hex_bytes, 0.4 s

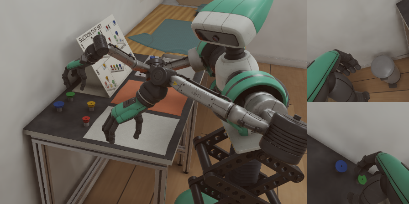R -291 654 1246, -5 100 1, -94 -5 33, 45, tips 15 18 124, 24 78 125, 6 78 125, -10 40 66, -21 39 59. L -59 580 809, 0 100 1, 100 0 8, 52, tips 15 -14 124, 21 -80 126, 4 -81 125, -12 -81 122, -27 -83 109. Base. Camera 772, 2 50 87, 100 -4 0

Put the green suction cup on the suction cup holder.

5BEACA9967BE8019F781A7F677A80E80A83A8048008208198087FF80A7EF8007FE800800800800800800746800800800800800800800800800800800800800800800800800800
